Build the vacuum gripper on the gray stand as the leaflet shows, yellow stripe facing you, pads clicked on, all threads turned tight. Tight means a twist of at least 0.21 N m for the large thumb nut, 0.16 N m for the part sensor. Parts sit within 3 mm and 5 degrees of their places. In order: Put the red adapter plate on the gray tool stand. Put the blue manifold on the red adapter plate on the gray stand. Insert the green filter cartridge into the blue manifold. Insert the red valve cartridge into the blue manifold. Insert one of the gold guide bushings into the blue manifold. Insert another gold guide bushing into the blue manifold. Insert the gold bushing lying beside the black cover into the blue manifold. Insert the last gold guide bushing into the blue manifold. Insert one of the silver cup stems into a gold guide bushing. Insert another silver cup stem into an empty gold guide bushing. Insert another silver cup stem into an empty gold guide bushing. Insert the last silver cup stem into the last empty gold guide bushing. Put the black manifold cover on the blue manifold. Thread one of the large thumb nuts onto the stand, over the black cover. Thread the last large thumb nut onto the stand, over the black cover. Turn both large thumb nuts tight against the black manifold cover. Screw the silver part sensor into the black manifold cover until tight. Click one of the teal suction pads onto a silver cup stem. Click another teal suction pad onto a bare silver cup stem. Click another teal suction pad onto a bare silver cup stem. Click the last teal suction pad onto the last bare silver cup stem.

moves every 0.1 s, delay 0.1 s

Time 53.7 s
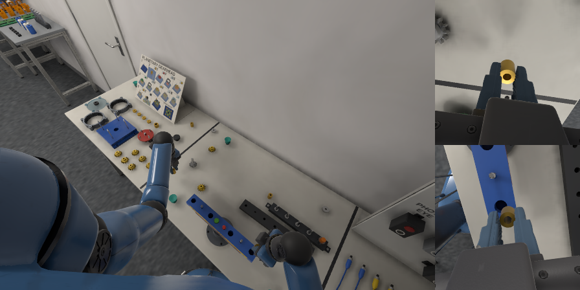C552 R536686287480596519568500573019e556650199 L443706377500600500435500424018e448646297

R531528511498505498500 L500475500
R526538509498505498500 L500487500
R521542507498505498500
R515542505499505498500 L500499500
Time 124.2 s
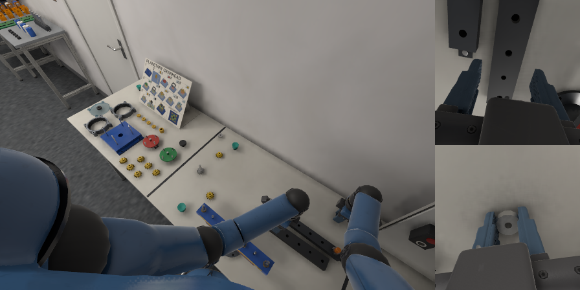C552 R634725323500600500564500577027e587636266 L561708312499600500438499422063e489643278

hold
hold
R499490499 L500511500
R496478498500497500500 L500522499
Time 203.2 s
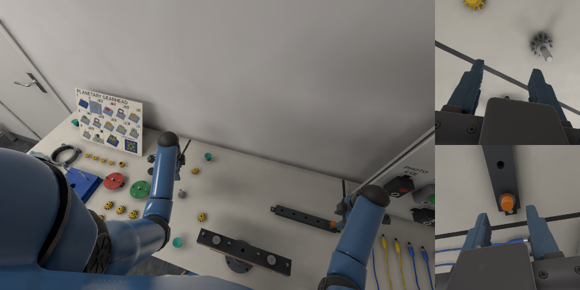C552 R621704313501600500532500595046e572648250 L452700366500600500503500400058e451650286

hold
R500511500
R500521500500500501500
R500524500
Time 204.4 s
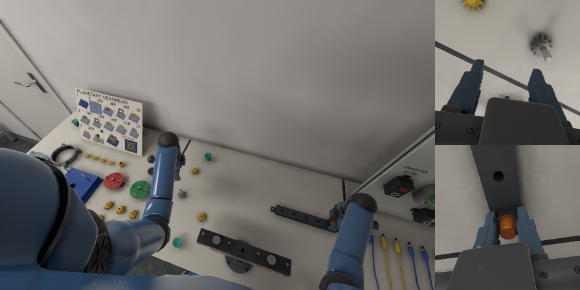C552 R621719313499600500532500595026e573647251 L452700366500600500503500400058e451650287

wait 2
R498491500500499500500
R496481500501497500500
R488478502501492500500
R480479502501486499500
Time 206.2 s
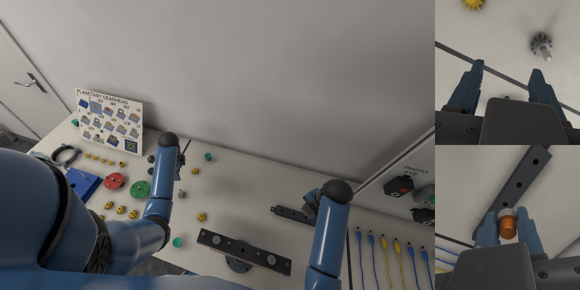C552 R583689317501599510450492586026e557653238 L452700366500600500503500400058e451650287

R471484503502483498500
R471484503502483498500
R471485503502483498500
R473487503501484498500
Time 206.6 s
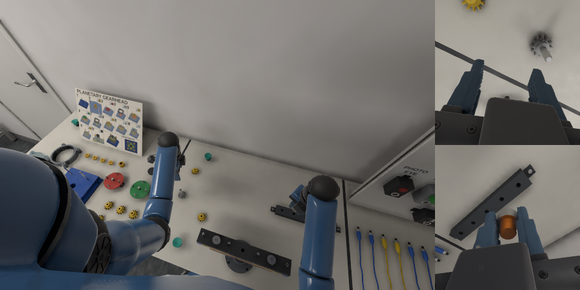C552 R569682318502599514429491570026e555653237 L452700366500600500503500400058e451650287

R479490502501488499500
R485494501501492500500
R492498500500496500500
R498499500
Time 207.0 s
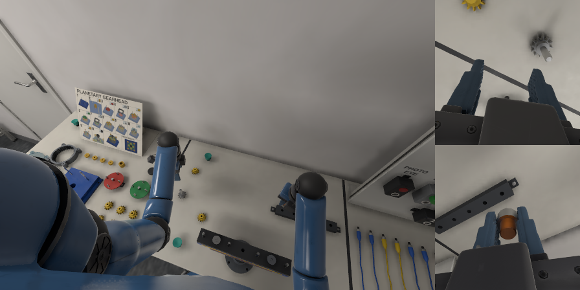C552 R561678319501599515418492557026e554653237 L452700366500600500503500400058e451650286

hold
hold
hold
B499503496
B496509488
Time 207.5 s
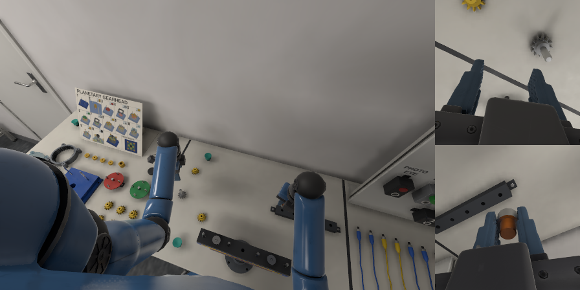C552 R561678319501599515418492557026e554653237 L452700366500600500503500400058e451650287

B494515479
B492521471
B490526464
L498500500 B488531457
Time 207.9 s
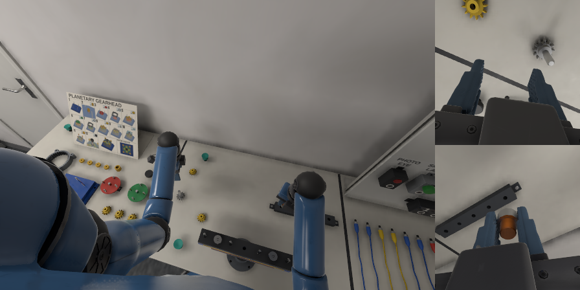C552 R560678319501599515418492557026e552653237 L452699366499600500503500400058e450650287

B487536450
B486540445
B485542441
B484544438
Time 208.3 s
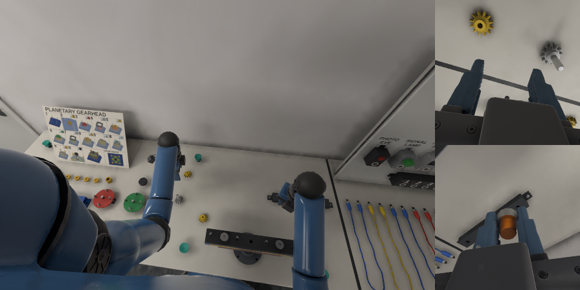C552 R561678319501599515418492557026e551653236 L452699366500600500503500400058e450650288

B484546436
B484546436
B484546436
B484545438
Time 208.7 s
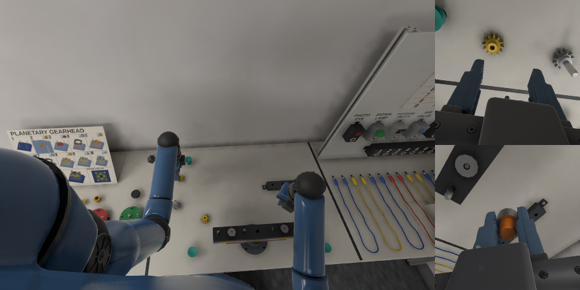C552 R561678319501599515418492557026e552653236 L452699366500600500503500400058e450650288

B485543441
B485540444
B487536449
B488531456
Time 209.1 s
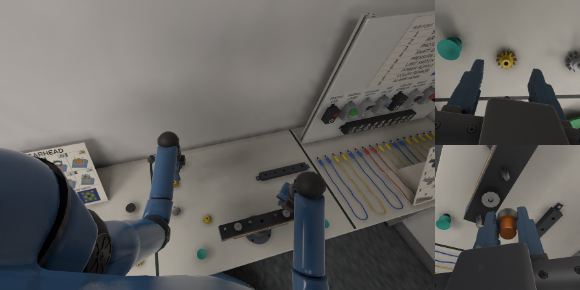C552 R561678319501599515418492557026e553653237 L452700366500600500503500400058e451650287

B490526463
B492521469
B494516477
B496510486
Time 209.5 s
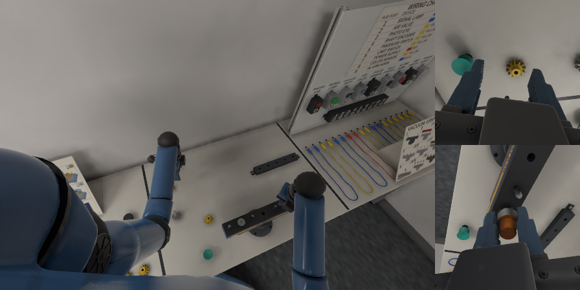C552 R561678319501599515418492557026e554653237 L452700366500600500503500400058e451650287

hold
hold
hold
hold
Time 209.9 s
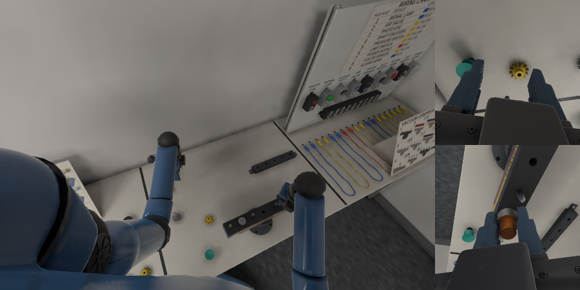C552 R561678319501599515418492557026e554653238 L452700366500600500503500400058e451650287

hold
hold
R493500500499497499500 L493500507500496500500
R487502500498493499500 L487501514500491500500
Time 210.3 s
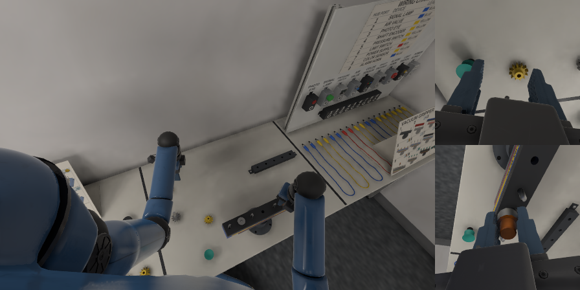C552 R561678319501599515418492557026e554653238 L452700366500600500503500400058e451649288

R483504501499491499500 L483503522500487500500
R481506502500490500500 L479506526500484500500
R478509502498488500500 L478510526500483500500
R476512501495486499500 L480513523501484500500
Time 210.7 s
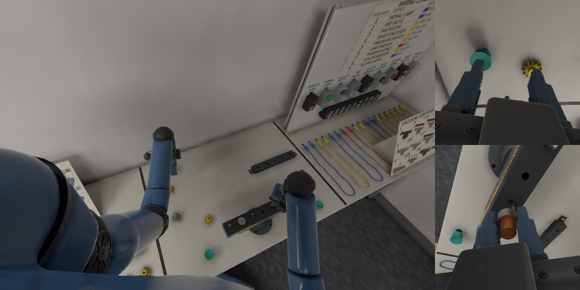C552 R552681320500599513410494544026e552653238 L443702376500600499525499403058e448645298

R479514500494487499500 L486513517501488500500
R485514499494489500500 L492511509500492500500
R492511498494493500500 L497506503500496500500
R498507498495497500500
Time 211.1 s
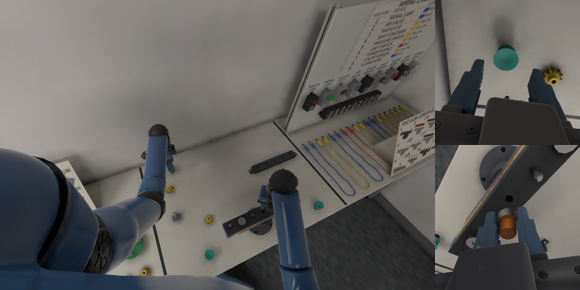C552 R545687320500600504404499527026e552652242 L438707383500600499540499408058e446642304

R500504498497499500500
R500502499 L500500499
R500502500
hold
